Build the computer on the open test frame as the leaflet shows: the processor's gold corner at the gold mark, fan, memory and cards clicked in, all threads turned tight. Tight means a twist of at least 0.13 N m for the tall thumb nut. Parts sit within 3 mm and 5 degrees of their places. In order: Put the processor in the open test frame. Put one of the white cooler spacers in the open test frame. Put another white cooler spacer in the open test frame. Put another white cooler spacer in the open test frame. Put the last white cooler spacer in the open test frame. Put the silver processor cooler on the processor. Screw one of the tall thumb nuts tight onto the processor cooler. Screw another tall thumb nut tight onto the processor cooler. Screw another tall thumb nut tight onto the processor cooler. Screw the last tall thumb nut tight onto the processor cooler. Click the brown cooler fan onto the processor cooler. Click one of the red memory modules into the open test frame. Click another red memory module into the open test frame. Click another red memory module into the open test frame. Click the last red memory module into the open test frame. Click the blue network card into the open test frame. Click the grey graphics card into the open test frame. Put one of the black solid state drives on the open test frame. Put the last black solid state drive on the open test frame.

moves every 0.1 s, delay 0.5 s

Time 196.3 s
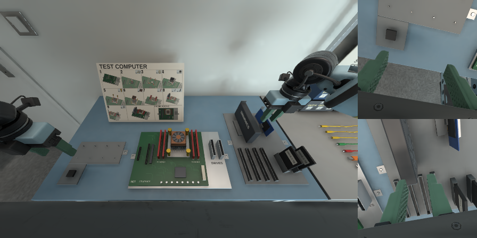C550 R587595330500600500600500500028e628547267 L400592292500600500600500501078e349542234 E500550

hold
hold
hold
R502510507
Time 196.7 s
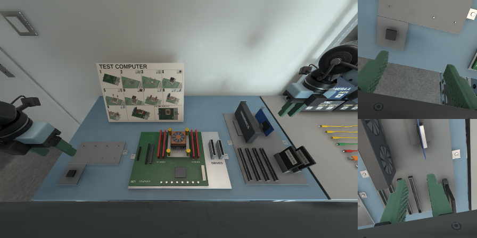C550 R601591332500600500600500500028e631546262 L400592292500600500600500501078e349542234 E500550

R504521514
R505532521
R506539524
R506540522
R505537518e490509514
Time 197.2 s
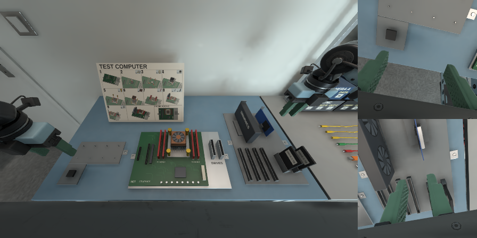C550 R602590332500600500600500500028e631546262 L400592292500600500600500501078e349542234 E500550

R503532511501501500500
R501527505
R501523501
R500519500
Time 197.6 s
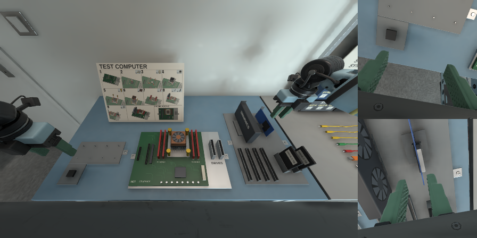C550 R604605341500600499600500500028e628550268 L400592292500600500600500501078e349542234 E500550

R500511500
R500504500
hold
R500500500
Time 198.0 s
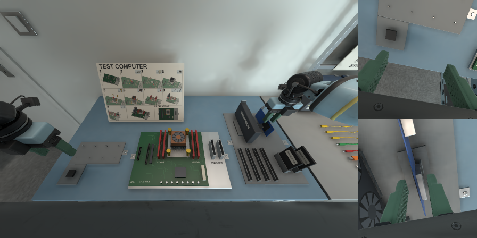C550 R605618345500600500600500499028e624554271 L400591291500600500600500501078e349542234 E500550

R500500500500500500472
hold
hold
hold
hold
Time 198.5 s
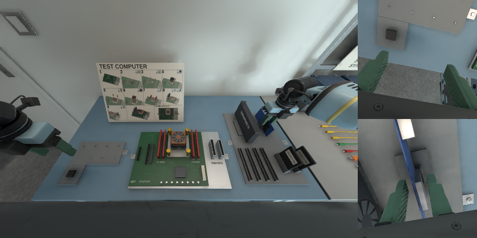C550 R605622345500600500600500499028e624556272 L400591291500600500600500501078e349542234 E500550

hold
R500488500
R499475500
R496463499
